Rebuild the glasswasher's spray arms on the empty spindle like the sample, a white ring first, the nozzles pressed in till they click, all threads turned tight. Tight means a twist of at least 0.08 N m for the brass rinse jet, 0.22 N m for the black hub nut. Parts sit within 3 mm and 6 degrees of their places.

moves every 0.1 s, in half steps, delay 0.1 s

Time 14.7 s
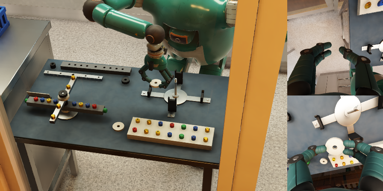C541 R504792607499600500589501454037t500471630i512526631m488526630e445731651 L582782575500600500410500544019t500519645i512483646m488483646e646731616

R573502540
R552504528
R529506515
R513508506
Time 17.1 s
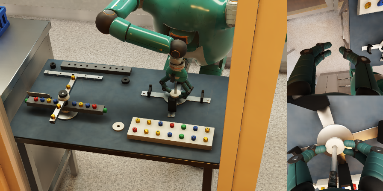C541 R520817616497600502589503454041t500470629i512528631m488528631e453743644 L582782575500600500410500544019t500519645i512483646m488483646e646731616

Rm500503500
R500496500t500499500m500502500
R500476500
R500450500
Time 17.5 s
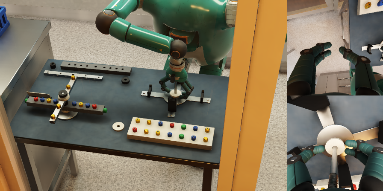C541 R520816616497600502589503454047t500467629i512531631m488531631e453742644 L582782575500600500410500544019t500519645i512483646m488483646e646731616

R500426500
R500412500
R498406501e502450512
R493412505e497450516
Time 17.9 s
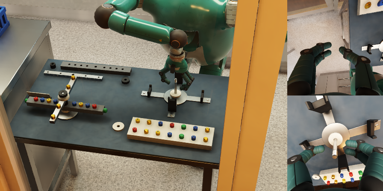C541 R520800616497600502589503454047t500467630i512531631m488531631e453733647 L582782575500600500410500544019t500519645i512483646m488483646e646731616

R472428516e473458526
R448454533e451474534
R427474545e427486547
R418492550e423494553
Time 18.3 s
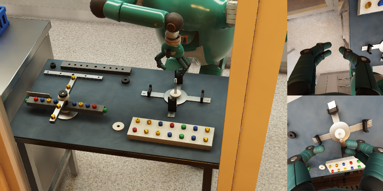C541 R512786620497600502589503454047t500467630i512531631m488531631e443726654 L582782575500600500410500544019t500519645i512483646m488483646e646731616

R431504544
R452506532
R474506518
hold
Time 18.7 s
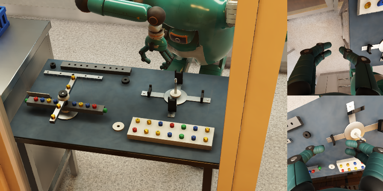C541 R498787629498600502589503454047t500467630i512531631m488531631e432727662 L582782575500600500410500544019t500519645i512483646m488483646e646731616

hold
hold
Rt500499502i500502502m500502502
Rt500491510i500511510m500511510
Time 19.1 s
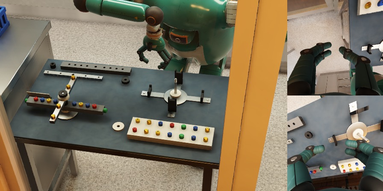C541 R498787629497600502589503454047t500467630i512531631m488531631e432727662 L582782575500600500410500544019t500519645i512483646m488483646e646731616

Rt500476516i500526516m500526516
Rt500468514i500532514m500532514
Rt500472507i500527507m500527507
Rt500480500i500516501m500516501
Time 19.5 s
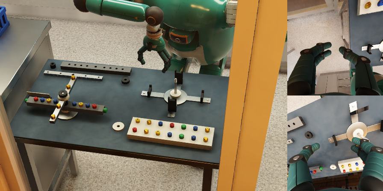C541 R498787629497600502589503454104t500440646i512561647m488561647e432727662 L582782575500600500410500544019t500519645i512483646m488483646e646731616

Ri500509499m500509499
hold
hold
R481498511500510500500t500511500i500492500m500491500
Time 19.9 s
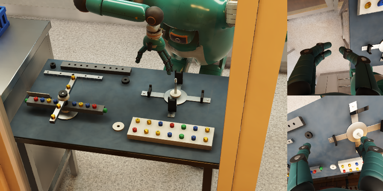C541 R498787629497600502589503454126t500426645i512574647m488573647e432727662 L582782575500600500410500544019t500519645i512483646m488483646e646731616

R460496525500520500500t500513500i500488500m500488500
R437496539500530500500t500512500i500489500m500489500
R423496546498538501500t500508499i500490499m500490499
R416498551498542501500t500506500i500490500m500489500e438494590
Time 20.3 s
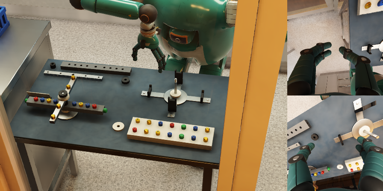C541 R488786635498600502579503439106t500439646i512562647m488561647e422727673 L582782575500600500410500544019t500519645i512483646m488483646e646731616

R415500553500544500500t500505500i500489500m500489500e443498597
R415500553500544500500t500505500i500488500m500488500e447502603
R415500553500542500500t500507500i500489500m500489500e455506607
R415500553500542500500t500507500i500489500m500489500e463508611
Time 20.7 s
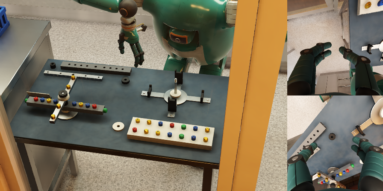C541 R470786646498600501556502417085t500445646i512548647m488548647e411727695 L582783575500600500410500544019t500519645i512483646m488483646e646731616

R415504553500544500500t500508500i500488500m500488500e472512612
R414510551498544501500t500508500i500488500m500488500e482514610
R414518551498542501500t500509500i500495500m500495500
R418528550500542500500t500509500i500495500m500495500
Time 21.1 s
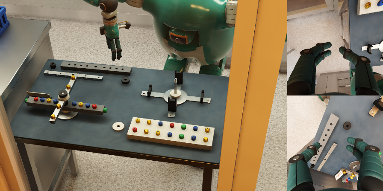C541 R451787657499600500527501404063t500455646i512535647m488534647e406730719 L582782575500600500410500544019t500519645i512483646m488483646e646731616

R424540548500544500500t500511500
R436556540500542500500t500501500
R451568530500540500500t500504499i500494499m500494499
R471564519500532500500t500501500i500499500m500499500
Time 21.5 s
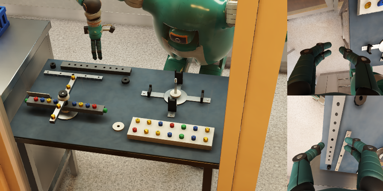C541 R436797666500600500495500400052t500463646i512532647m488531647e407734736 L582782575500600500410500544019t500519645i512483646m488483646e646731616

R486548509500522500500t500505499i500498499m500498499
R496530501499512503500t500503500i500501500m500502500
R499516498499506503500i500499500m500499500
R502508499500502500500t500502500i500501500m500502500
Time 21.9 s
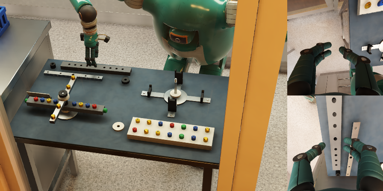C541 R433807668500600500481500402046t500467645i512530646m488529646e407735737 L582782575500600500410500544019t500519645i512483646m488483646e646731616

R500504500
Rt500501500
hold
hold
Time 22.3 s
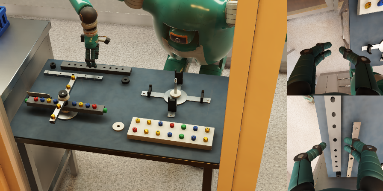C541 R433807668500600500480500402045t500468645i512531646m488531646e407735737 L582782575500600500410500544019t500519645i512483646m488483646e646731616

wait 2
R502516499
R504532501
R504538501
R500534500t500504500i500496500m500496500
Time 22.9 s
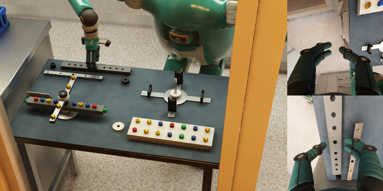C541 R434813668500600500480500402045t500468645i512531646m488531646e406736735 L582782575500600500410500544019t500519645i512483646m488483646e646731616

R500522500
R500512500t500504500i500495500m500496500
R500504500t500504500i500496500m500496500
Rt500504500i500496500m500496500
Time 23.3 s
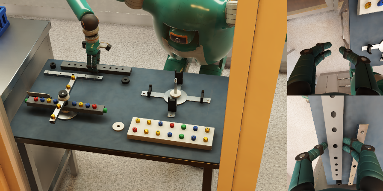C541 R434816668500600500480500402036t500473645i512526646m488527646e406736734 L582782575500600500410500544019t500519645i512483646m488483646e646731616

Rt500504500i500496500m500496500
Rt500499500i500501500m500496500
Rt500505499i500496499
Rt500516495i500488497m500489497
R500496500t500526490i500481494m500483494
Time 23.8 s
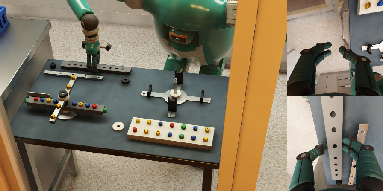C541 R434816668500600500480500402032t500475645i512524646m488524647e406736734 L582782575500600500410500544019t500519645i512483646m488483646e646731616

R500480500t500526489i500480493m500481493
R504460499t500526489i500479493m500479493
R512434492
R526416482500502500500
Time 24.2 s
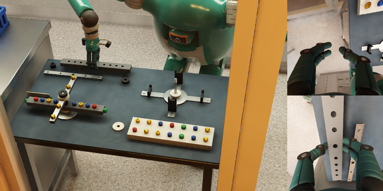C541 R435808667500600500480500402030t500477645i512524646m488524646e406735735 L582782575500600500410500544019t500519645i512483646m488483646e646731616

R547414471
R563426461e495480432
R576444452
R583458447
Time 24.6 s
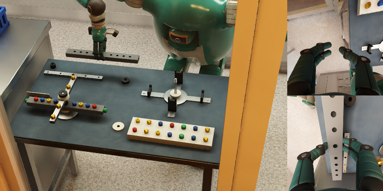C541 R447792660499600500479500402030t500477645i512524646m488523646e406731722 L582782575500600500410500544019t500519645i512483646m488483646e646731616

R591470445
R592478442e522478382
R592488442e531478385
R594492441e542480385
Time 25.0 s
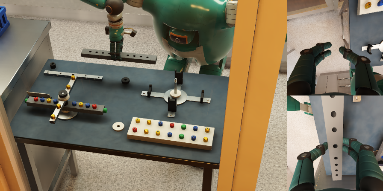C541 R467787648499600500479500402030t500477645i512524646m488523646e410727697 L582783575500600500410500544019t500519645i512483646m488483646e646731616

R592496442e550488389
R592498442e558490395
R594500441e565488403
R592500442
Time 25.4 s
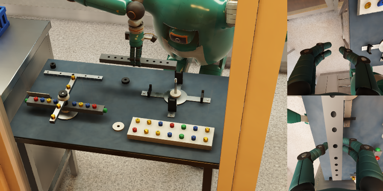C541 R487787635499600501479501402030t500477645i512524646m488523646e423724674 L582782575500600500410500544019t500519645i512483646m488483646e646731616

R592500442499502498500
R592500442
R592500442
R589500445498500501500e588494442
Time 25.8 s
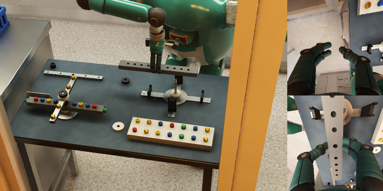C541 R507787623500600501478501402030t500477645i512524646m488523646e440724657 L582782575500600500410500544019t500519645i512483646m488483646e646731616

R571502456
R551502469
R528504482
R510504492
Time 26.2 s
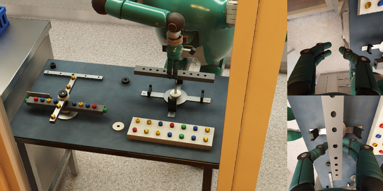C541 R519788616499600501478500402030t500477645i512524646m488523646e452724650 L582782575500600500410500544019t500519645i512483646m488483646e646731616

R502504499
R500502500
hold
R500500500
hold
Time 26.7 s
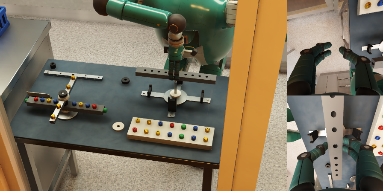C541 R519789616500600500478500402030t500477645i512524646m488523646e453724650 L582782575500600500410500544019t500519645i512483646m488483646e646731616

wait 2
R501506502
R503514503499500498500
R503518501
R500520500
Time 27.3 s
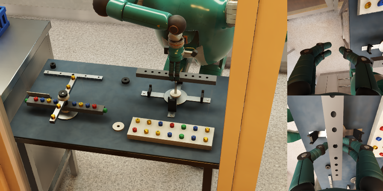C541 R520791616500600500478500402030t500477645i512524646m488523646e452726649 L582782575500600500410500544019t500519645i512483646m488483646e646731616

R500532500
R500548500
R500558500
R500560500e501526491
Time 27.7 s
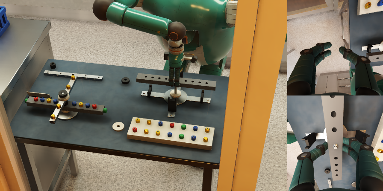C541 R520799616500600500478500402030t500477645i512524646m488523646e452729648 L582782575500600500410500544019t500519645i512483646m488483646e646731616

R500546500
R501530502t500519493i500484495m500484495
R501520502t500507498i500494499m500494499
R500518500t500499500i500501500m500501500
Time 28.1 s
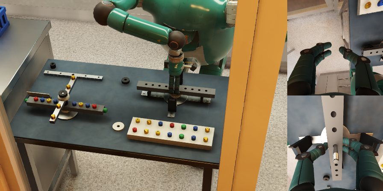C541 R520808616500600500478500402030t500476645i512524646m488524647e452734646 L582782575500600500410500544019t500519645i512483646m488483646e646731616

R500512500t500498500i500502500m500502500
Rt500497500i500503500m500503500
Rt500496500i500504500m500504500
Rt500494500i500505500m500505500
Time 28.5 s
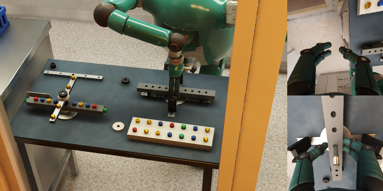C541 R520810616501600500478500402037t500473645i512527647m488527647e452735646 L582782575500600500410500544019t500519645i512483646m488483646e646731616

hold
hold
hold
R500496500
R500482500
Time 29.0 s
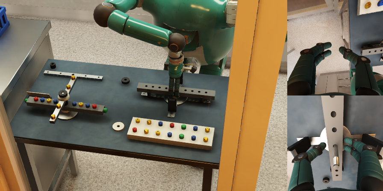C541 R520810616500600500478500402046t500468645i512531647m488531647e452735646 L582782575500600500410500544019t500519645i512483646m488483646e646731616

R500464500
R500444500
R500430500
R500424500e503456514
